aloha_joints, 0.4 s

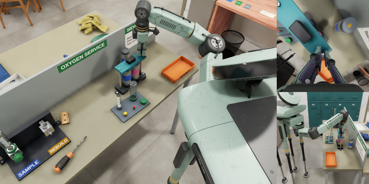R joints 28 109 -71 88 110 -109 -16, 701 167 192, 0 0 -100, 99 -12 0, 7. Torso joints 612. Base. Camera -168 407 961, 61 -16 -78, -23 -97 3
[0.490, 1.908, -1.234, 1.541, 1.917, -1.900, -0.286, 0.06, 0.612, 0.000, 0.000, 0.000]

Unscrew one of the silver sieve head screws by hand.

[0.480, 1.884, -1.211, 1.540, 1.892, -1.924, -1.209, 0.05, 0.612, 0.000, 0.000, 0.000]
